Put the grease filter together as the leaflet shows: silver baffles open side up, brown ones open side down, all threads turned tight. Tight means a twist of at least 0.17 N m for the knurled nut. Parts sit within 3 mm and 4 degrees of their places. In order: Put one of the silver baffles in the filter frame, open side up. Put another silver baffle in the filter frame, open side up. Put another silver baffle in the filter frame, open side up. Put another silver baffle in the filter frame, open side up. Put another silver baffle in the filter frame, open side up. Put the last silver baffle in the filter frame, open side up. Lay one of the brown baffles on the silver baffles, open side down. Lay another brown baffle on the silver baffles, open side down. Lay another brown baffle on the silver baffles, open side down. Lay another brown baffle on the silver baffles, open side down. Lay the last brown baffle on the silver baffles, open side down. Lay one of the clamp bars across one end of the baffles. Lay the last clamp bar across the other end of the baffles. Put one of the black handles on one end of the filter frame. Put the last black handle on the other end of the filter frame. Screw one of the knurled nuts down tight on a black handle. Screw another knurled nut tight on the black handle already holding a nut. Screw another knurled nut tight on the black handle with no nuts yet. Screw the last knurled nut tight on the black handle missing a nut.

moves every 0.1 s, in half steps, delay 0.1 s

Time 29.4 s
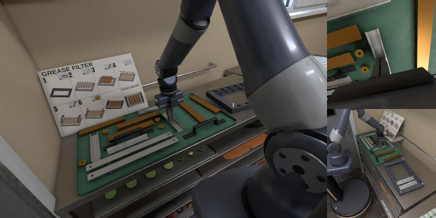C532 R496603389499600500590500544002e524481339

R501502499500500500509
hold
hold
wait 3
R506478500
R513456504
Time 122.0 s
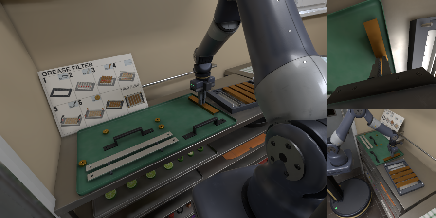C532 R536601417500600501589500546007e544487352

R500494497
R500488497500500500530
R500480497
R501478499
R501484499
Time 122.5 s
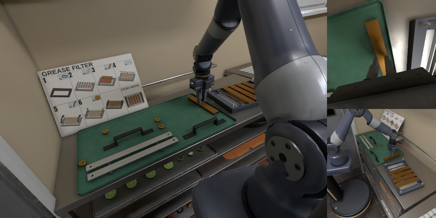C532 R536599416500600501589500546024e544486351

hold
hold
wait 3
R509500487500502500500
R518504475
R515512481500502500500
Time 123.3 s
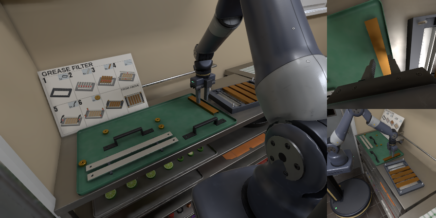C532 R537598415500600501589500545037e545485350

R507518493
R501524499
R501520499
R501512499
hold
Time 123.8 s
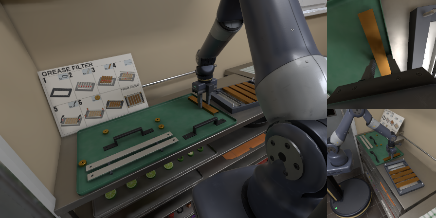C532 R539603413500600501589500545037e545486351

hold
R500498497500500500482
hold
hold
hold
